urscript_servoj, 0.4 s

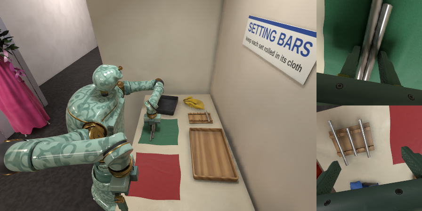R joints 38 131 -15 113 164 -107 42, 332 -464 248, 0 0 -100, 0 100 0, 110. L joints 97 29 -89 130 -132 112 154, 356 78 17, -2 0 -100, 100 -2 -2, 33. Torso joints 225. Base. Camera 479 -734 786, -8 82 -57, 100 5 -5
servoj([0.6683, 2.2902, -0.2671, 1.9792, 2.8601, -1.8736, 0.7361]) # right
rq_move(0) # right
servoj([1.6850, 0.5013, -1.5598, 2.2715, -2.2962, 1.9496, 2.6793]) # left
rq_move(178) # left
set_torso([0.225])
set_base([0.000, 0.000, 0.0000])

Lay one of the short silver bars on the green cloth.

servoj([1.7250, 0.5048, -1.5224, 2.2648, -2.2484, 1.9787, 2.6539]) # left
set_base([0.000, 0.000, -0.0001])
